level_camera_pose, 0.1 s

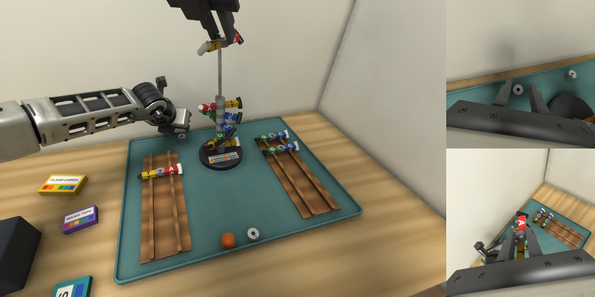R -3 86 409, 27 77 58, 90 0 -43, 23. L -135 371 521, 11 77 63, 98 0 -18, 34. Base. Head -12 42. Camera 429, 0 66 75, 100 0 0
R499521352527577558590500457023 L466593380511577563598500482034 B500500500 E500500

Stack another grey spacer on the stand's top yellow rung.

R499521353527577558590500457000 L466594380
